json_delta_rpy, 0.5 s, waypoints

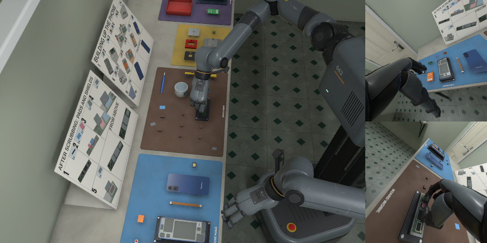R 509 -304 852, 0 -2 -100, 54 84 -2, 0, tips 17 34 107, 25 56 109, 6 44 66, -13 41 59. L 561 239 1066, 0 0 -100, -100 0 0, 96, tips 17 13 122, 29 -106 123, 6 -107 125, -18 -107 121. Camera 841 580 2074, -16 -56 -82, -96 28 -1

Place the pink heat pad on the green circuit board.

{"right": {"position": {"x": -1.4, "y": 2.4, "z": -6.0}, "thumb": {"thumb_x": 1.0, "thumb_y": 3.7, "thumb_z": -1.5}, "index": {"index_x": 0.0, "index_y": -3.3, "index_z": -1.6}, "middle": {"middle_x": 0.0, "middle_y": 0.0, "middle_z": 0.9}, "ring": {"ring_x": 0.1, "ring_y": 0.0, "ring_z": -0.1}}, "left": {"position": {"x": 0.1, "y": -0.1, "z": 0.0}}}
